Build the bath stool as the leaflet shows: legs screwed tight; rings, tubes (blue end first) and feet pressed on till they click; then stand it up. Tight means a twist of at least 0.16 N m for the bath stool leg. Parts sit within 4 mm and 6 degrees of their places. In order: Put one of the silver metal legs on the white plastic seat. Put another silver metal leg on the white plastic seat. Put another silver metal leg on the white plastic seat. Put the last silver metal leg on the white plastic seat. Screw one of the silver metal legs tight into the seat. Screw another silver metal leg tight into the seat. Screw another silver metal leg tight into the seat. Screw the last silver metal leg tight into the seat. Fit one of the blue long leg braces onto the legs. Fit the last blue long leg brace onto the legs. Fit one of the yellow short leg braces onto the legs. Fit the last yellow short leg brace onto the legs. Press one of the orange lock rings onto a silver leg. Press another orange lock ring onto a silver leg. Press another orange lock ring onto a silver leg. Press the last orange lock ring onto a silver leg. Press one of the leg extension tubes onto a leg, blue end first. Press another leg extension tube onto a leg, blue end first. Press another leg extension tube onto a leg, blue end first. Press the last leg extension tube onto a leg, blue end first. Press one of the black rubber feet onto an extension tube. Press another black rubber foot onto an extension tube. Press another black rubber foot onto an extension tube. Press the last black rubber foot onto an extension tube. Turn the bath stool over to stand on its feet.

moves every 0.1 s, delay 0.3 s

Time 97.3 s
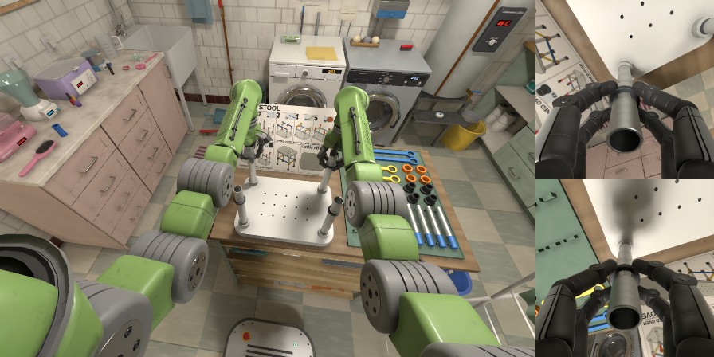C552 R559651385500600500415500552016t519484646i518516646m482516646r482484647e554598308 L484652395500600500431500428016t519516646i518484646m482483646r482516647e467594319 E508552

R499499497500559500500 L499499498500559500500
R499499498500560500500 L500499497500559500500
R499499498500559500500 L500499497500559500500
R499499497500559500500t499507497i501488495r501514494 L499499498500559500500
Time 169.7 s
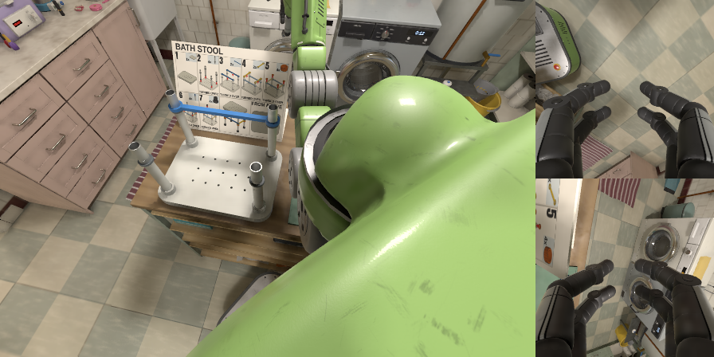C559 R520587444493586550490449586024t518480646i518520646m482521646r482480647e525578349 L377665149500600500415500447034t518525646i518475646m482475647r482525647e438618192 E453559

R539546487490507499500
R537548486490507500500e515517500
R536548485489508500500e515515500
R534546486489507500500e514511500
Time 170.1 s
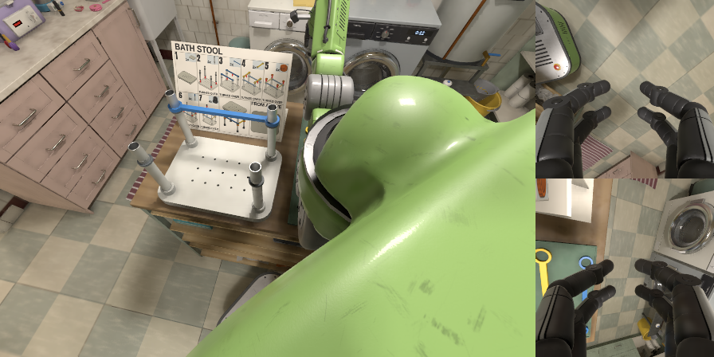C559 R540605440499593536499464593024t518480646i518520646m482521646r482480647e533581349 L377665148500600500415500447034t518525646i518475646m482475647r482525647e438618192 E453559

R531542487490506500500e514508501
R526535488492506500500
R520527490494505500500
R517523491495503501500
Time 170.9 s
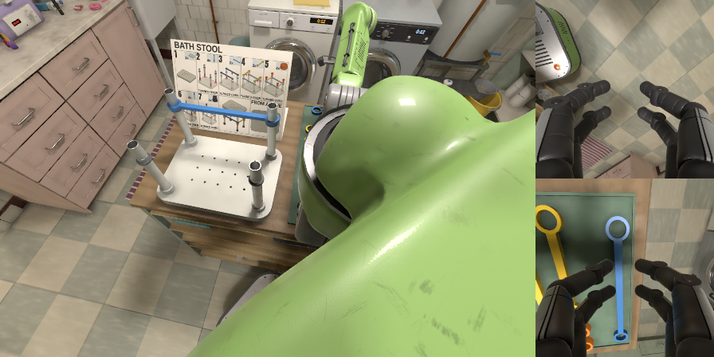C559 R567640429501600509517491598024t518480646i518520646m482521646r482480647e545587350 L377664149500600500415500447034t518525646i518475646m482475647r482525647e438618192 E453559

R499499499
R499501499
R500512499
R500523499
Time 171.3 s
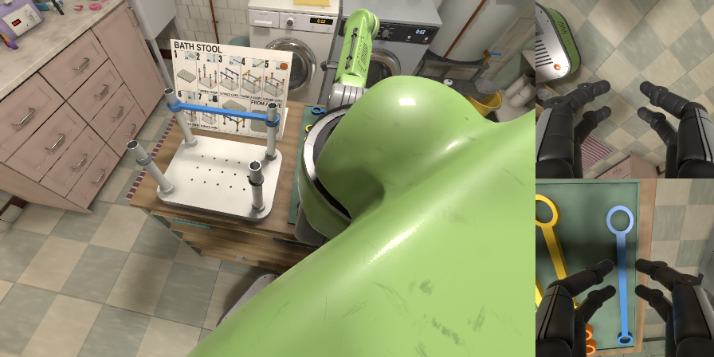C559 R568642429501600508518492598024t518480646i518520646m482521646r482480647e545587350 L377663149500600500415500447034t518525646i518475646m482475647r482525647e438618192 E453559

R500528498
R499526499
R499524499
R500519499501499499500
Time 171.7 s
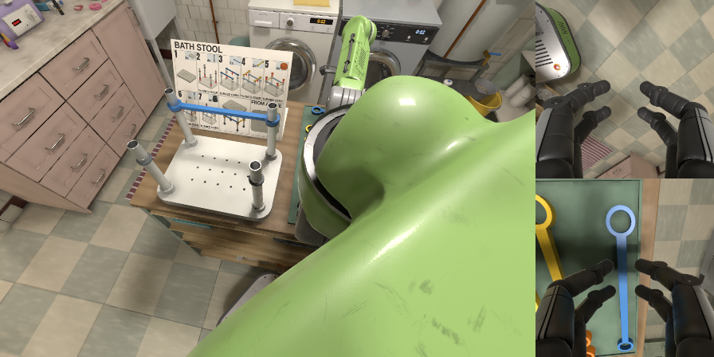C559 R568649429501600508518492598024t518480646i518520646m482521646r482480647e545591350 L377664149500600500415500447034t518525646i518475646m482475647r482525647e438618192 E453559

R500511498
hold
hold
R500501499t500502500i500498500m500498500r500502500
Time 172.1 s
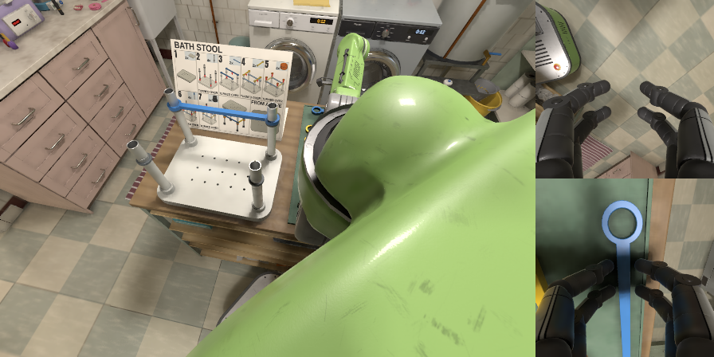C559 R568658429502600508518492598024t518480646i518520646m482521646r482480647e545594350 L377663149500600500415500447034t518525646i518475646m482475647r482525647e438618192 E453559

Rt500504500i500493500m500492500r500504500
Ri500491500m500490500
Rt500504500i500496500m500495500r500504500
Rt500504500i500495500m500495500r500504500
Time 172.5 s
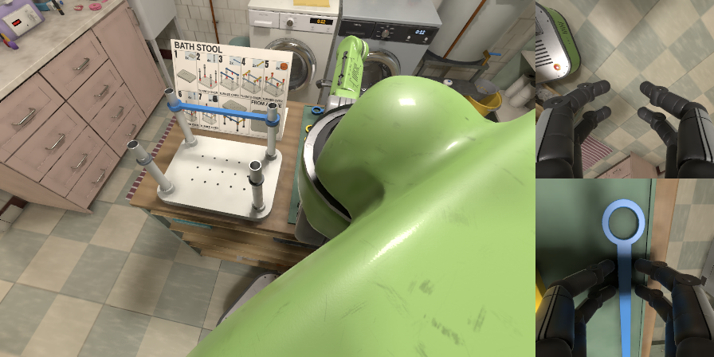C559 R568659429502600508517492598022t518481646i518519646m482520646r482481646e545595350 L377664149500600500415500447034t518525646i518475646m482475647r482525647e438618192 E453559

Rt500505498i500492497m500492497r500508497
Rt500517492i500474487m500474487r500525488
Rt500527485i500461474m500461474r500538476
Rt500529483i500458470m500458470r500541472
Rt500529483r500541472
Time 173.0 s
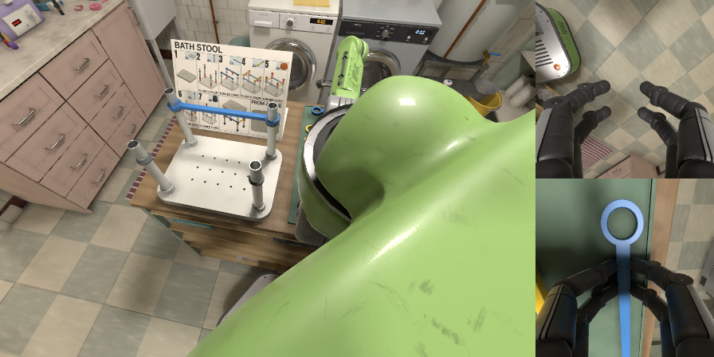C559 R568659429502600508517492598011t518485646i518512646m482512646r482485646e545595350 L377664149500600500415500447034t518525646i518475646m482475647r482525647e438618192 E453559

hold
hold
R501484499
R500468500
R498461501501500500500
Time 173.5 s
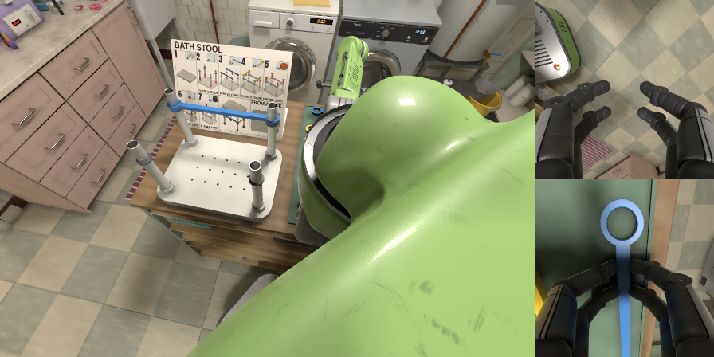C559 R568659429502600508517492598009t518486645i518512646m482511646r482486645e545595350 L377664149500600500415500447034t518525646i518475646m482475647r482525647e438618192 E453559

R494463502503499499500
R488462505505497499500e493495499 Le500499500
R482461508506495499500
R475457513507495499500
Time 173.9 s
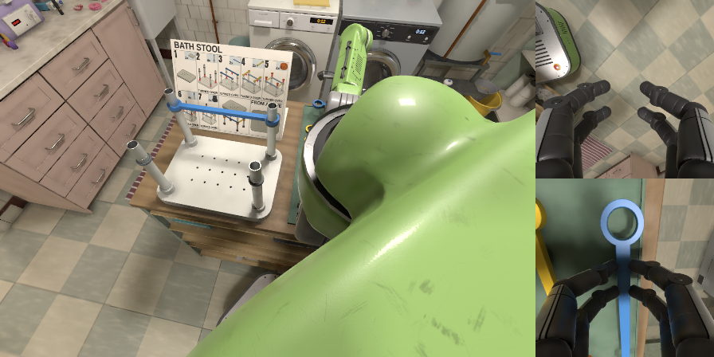C559 R567649429502600509517491598009t518486645i518512646m482511646r482486645e545591349 L377663149500600499415500447034t518525646i518475646m482475647r482525647e438618192 E453559

R470453516508494499500
R468452517509494499500
R466452517509494500500
R466452516509494500500
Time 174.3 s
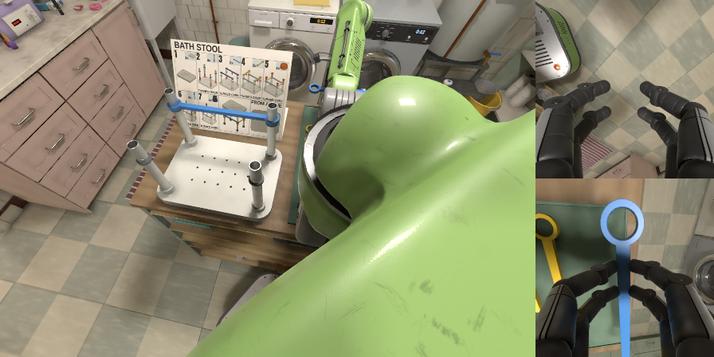C559 R559632434502598518511482598009t518486645i518512646m482511646r482486645e541588349 L377663149500600500415500447034t518525646i518475646m482475647r482525647e438617192 E453559

R466453515509494500500
R468457511509495500500e486487505 Le500499500
R470461508508495500500e487489503
R474467503507495500500e488491500
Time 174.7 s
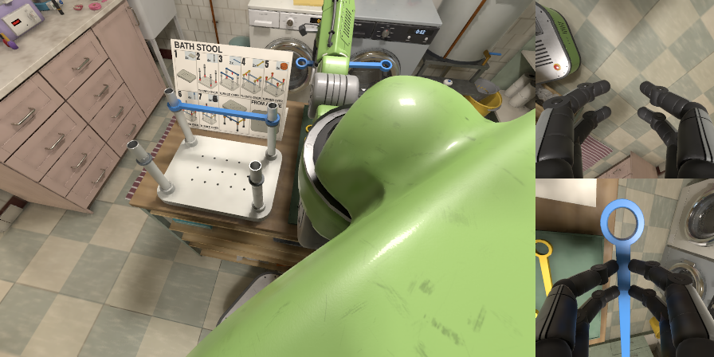C559 R545611442501595531502469595009t518486645i518512646m482511646r482486645e534580351 L377663149500600500415500447034t518525646i518475646m482475647r482525647e438617192 E453559

R477470500506496500500e490492499
R473467497506496501500e488493498
R467461495508495501500
R466461493508494501500
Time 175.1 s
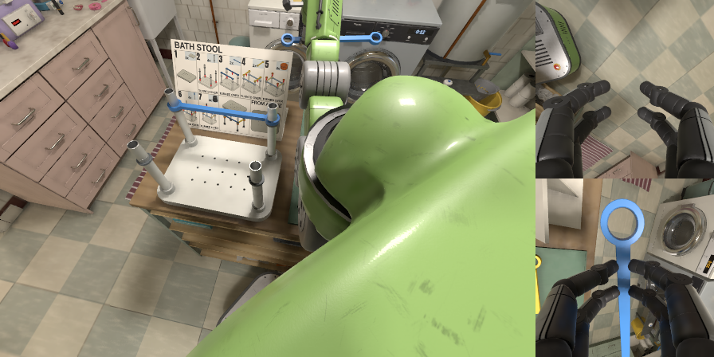C559 R530593446498590543494457590009t518486645i518512646m482511646r482486645e528574352 L377664149500600500415500447034t518525646i518475646m482475647r482525647e438617192 E453559

R470465493507495501500
R477472495505496501500
R484480496503497500500
R492489497502499500500
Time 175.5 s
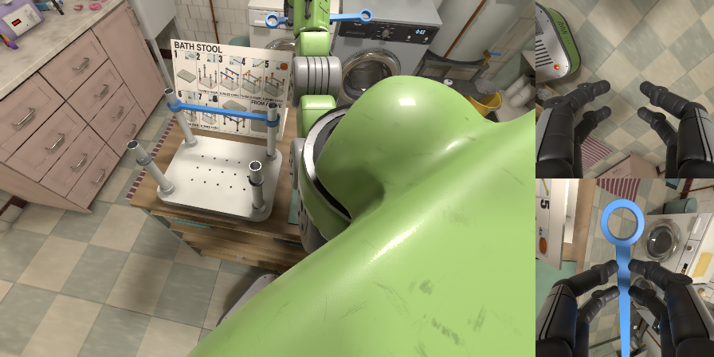C559 R518579445494586551489448585009t518486645i518512646m482511646r482486645e523571351 L377664149500600500415500447034t518525646i518475646m482475647r482525647e438617192 E453559

hold
hold
R501499499
hold
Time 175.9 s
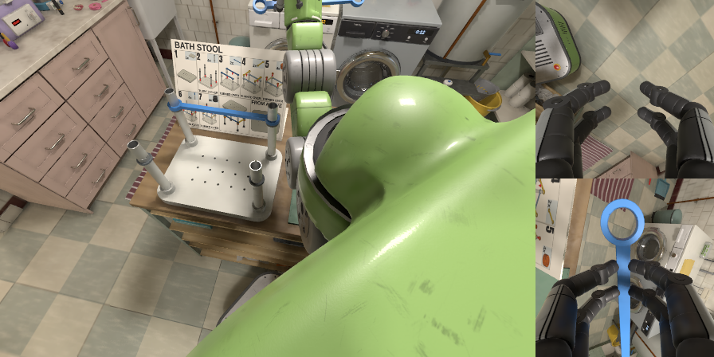C559 R510570444491582556486443581009t518486645i518512646m482511646r482486645e520568350 L377664149500600500415500447034t518525646i518475646m482475647r482525647e438617192 E453559

hold
hold
R500498498
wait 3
R500497498e499500501 L500499499e500498500
R500493498e499496501 L500494499e500493500
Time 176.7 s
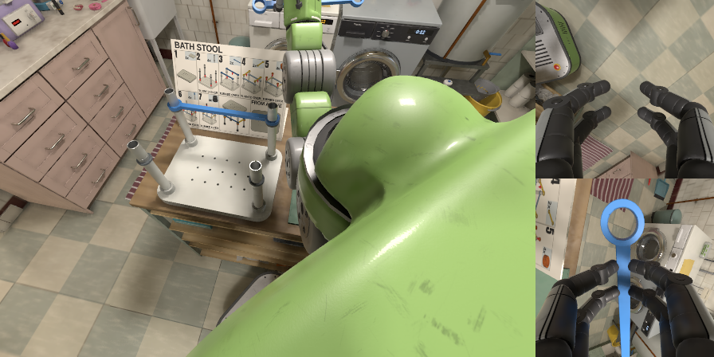C559 R510570444491582556486443581009t518486645i518512646m482511646r482486645e520568350 L377664149500600500415500447034t518525646i518475646m482475647r482525647e438617192 E453559

R501487499e499489501 L500488499e500488500
R501481499e500483501 L501482499e499484500
R501477498e499479500 L501478499e499481500
R500476498e499478500 L500478499e499480500
R500478498e499480500 L500480499e499480500
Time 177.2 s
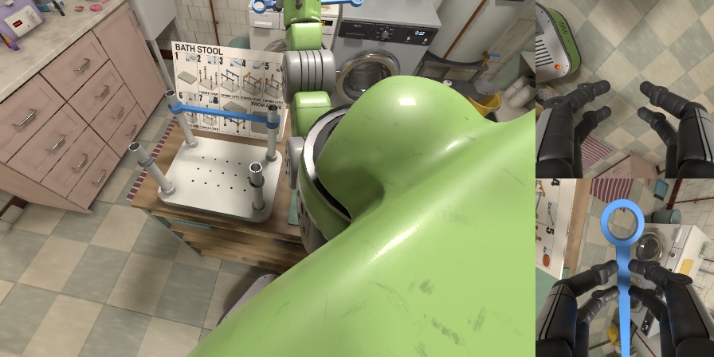C559 R510570444491582556486443581009t518486645i518512646m482511646r482486645e520568350 L377663148500600500415500447034t518525646i518475646m482475647r482525647e438617192 E453559

R500480499e499481500 L500481499e500481500
R500479499e500480500 L500480499e500480500
R501478498e500480500 L501480499e500480500
R501479498e500481500 L501481499e500481500
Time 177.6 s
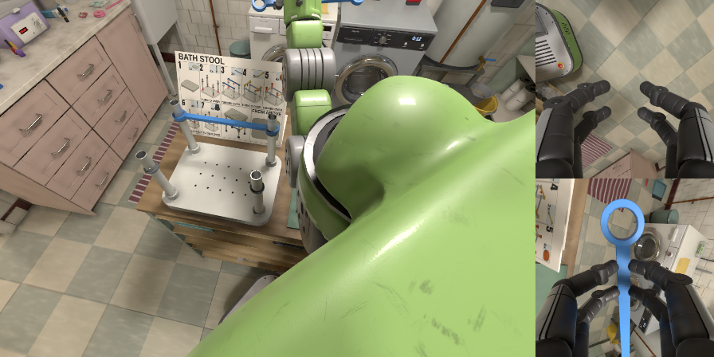C559 R510569444491582556486443581009t518486645i518512646m482511646r482486645e520567350 L377662149500600500415500447034t518525646i518475646m482475647r482525647e438617192 E453559

R501481499e499482500 L501483499e500482500
R500481499e499482500 L500482499e500481500
R500480498e499481500 L500481499e499480500
R501480498e499481500 L500481499e500481500
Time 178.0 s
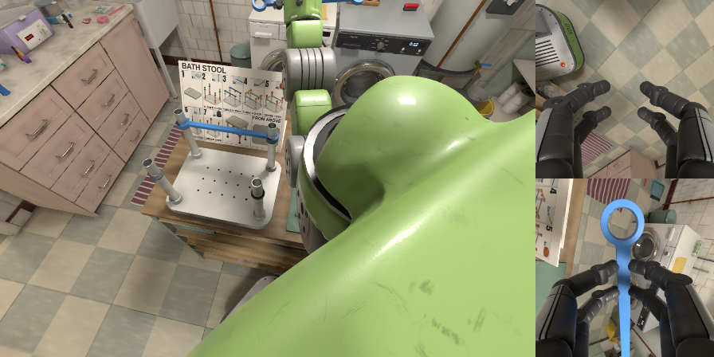C559 R510569444491582556486443581009t518486645i518512646m482511646r482486645e520567350 L377662149500600500415500447034t518525646i518475646m482475647r482525647e438617192 E453559

R501480498e500482500 L500482499e500482500
R501480498e499482500 L501482499e500482500
R500481499e499481500 L501482499e500482500
R500481499e499481500 L500482499e500482500
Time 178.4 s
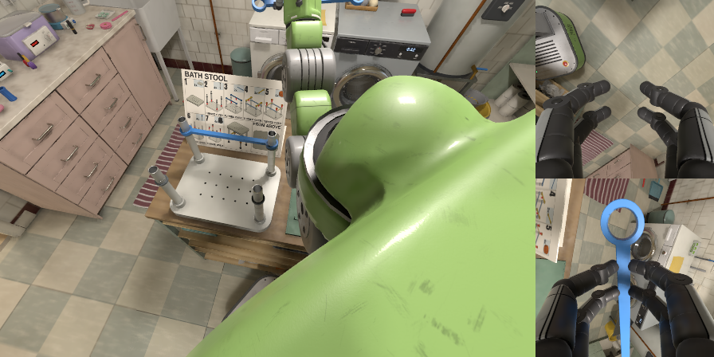C559 R510569444491582556486443581009t518486645i518512646m482511646r482486645e520566350 L377662149500600500415500447034t518525646i518475646m482475647r482525647e438616192 E453559

R500483498e499485500 L500485499e500483500
R501489498e500489499 L500490499e501486501
Re500496500 Le500494500
Re500499500 Le500499500
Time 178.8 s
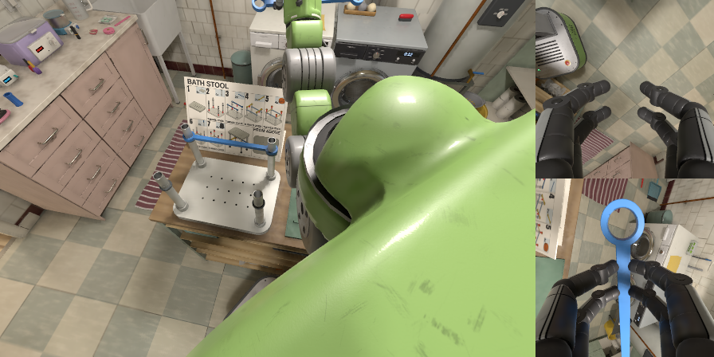C559 R510569444491582556486443581009t518486645i518512646m482511646r482486645e520567350 L377662149500600500415500447034t518525646i518475646m482475647r482525647e438617192 E453559

hold
hold
hold
hold
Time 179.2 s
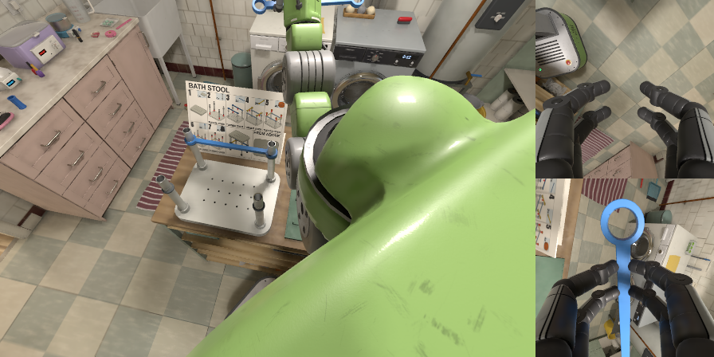C559 R510570444491582556486443581009t518486645i518512646m482511646r482486645e520568350 L377664149500600500415500447034t518525646i518475646m482475647r482525647e438617192 E453559

B500500499
B499501496
B499501493
B499501491
B499502489
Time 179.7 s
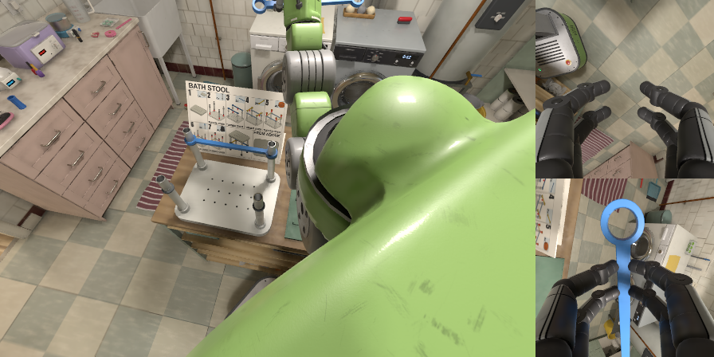C559 R510570444491582556486443581009t518486645i518512646m482511646r482486645e520568350 L377663149500600500415500447034t518525646i518475646m482475647r482525647e438617192 E453559

B498502487
R500498498 B498502486
B498502485
B498503484
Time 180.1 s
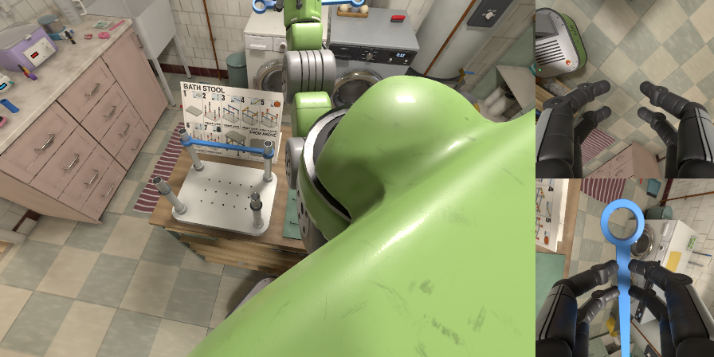C559 R510570444491582556486443581009t518486645i518512646m482511646r482486645e520568350 L377663149500600500415500447034t518525646i518475646m482475647r482525647e438617192 E453559

B498503483
B498503483
B498503484
B497503484
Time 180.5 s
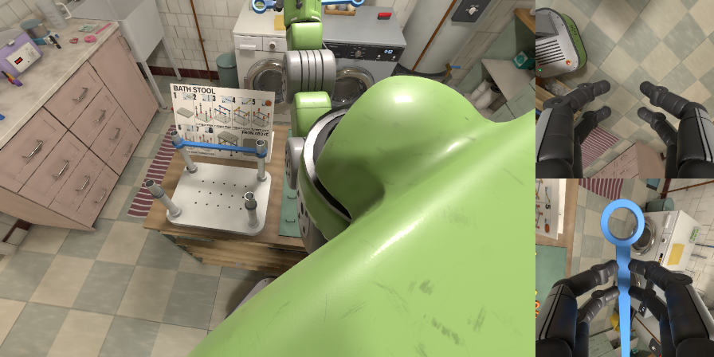C559 R510570444491582556486443581009t518486645i518512646m482511646r482486645e520568350 L377663149500600500415500447034t518525646i518475646m482475647r482525647e438617192 E453559

B498502485
B498502487
B498502488
B499502490
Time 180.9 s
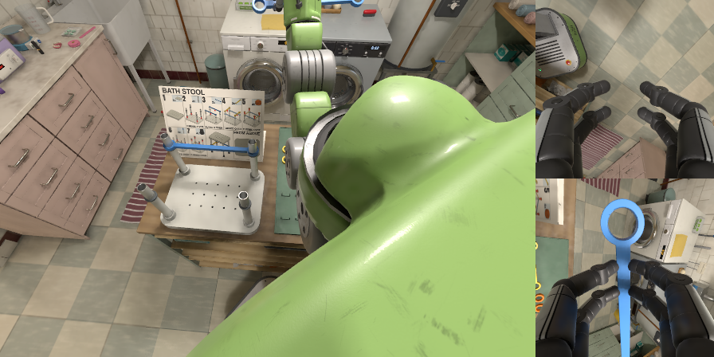C559 R510570444491582556486443581009t518486645i518512646m482511646r482486645e521568350 L377664149500600500415500447034t518525646i518475646m482475647r482525647e438617192 E453559

B499501492
B499501495
B500500497
B500501494
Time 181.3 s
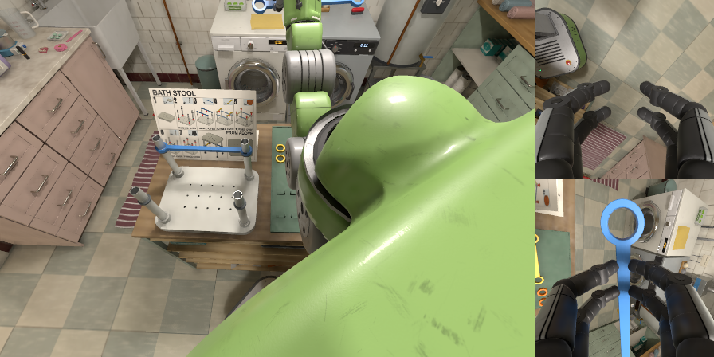C559 R510570444491582556486443581009t518486645i518512646m482511646r482486645e519568350 L377663149500600500415500447034t518525646i518475646m482475647r482525647e438617192 E453559

B497503481
B495506464
B494508452
B493509449
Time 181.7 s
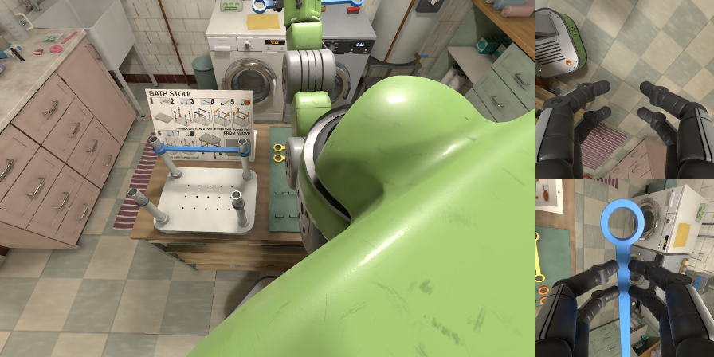C559 R510570444491582556486443581009t518486645i518512646m482511646r482486645e521568349 L377663148500600500415500447034t518525646i518475646m482475647r482525647e438617192 E453559

B494507456
B496504472
hold
hold
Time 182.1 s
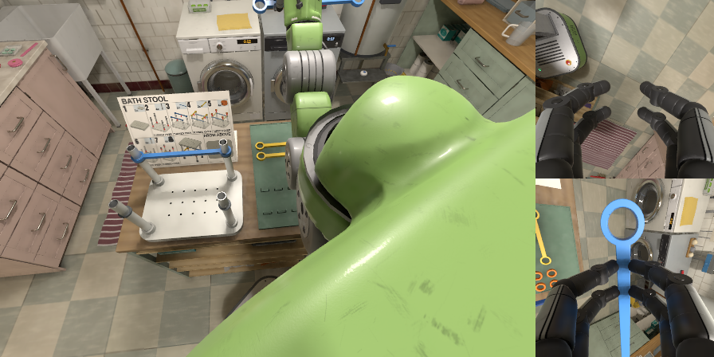C559 R510570444491582556486443581009t518486645i518512646m482511646r482486645e520568349 L377663148500600500415500447034t518525646i518475646m482475647r482525647e438617191 E453559

hold
hold
hold
hold
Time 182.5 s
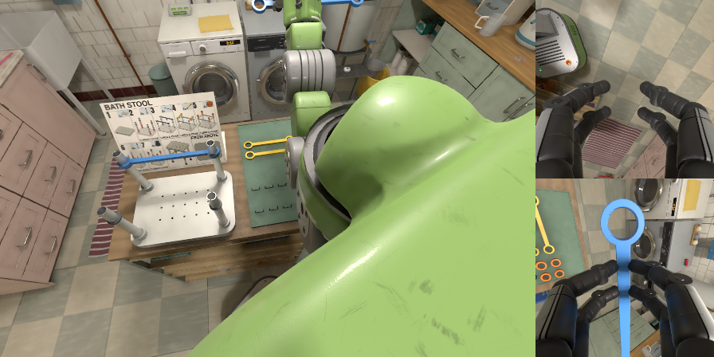C559 R510570444491582556486443581009t518486645i518512646m482511646r482486645e519568351 L376664149500600500415500447034t518525646i518475646m482475647r482525647e438617192 E453559

R490502488499500501500 L501500498
R475507479497499502500
R464511472495499503500
R458513467494499504500
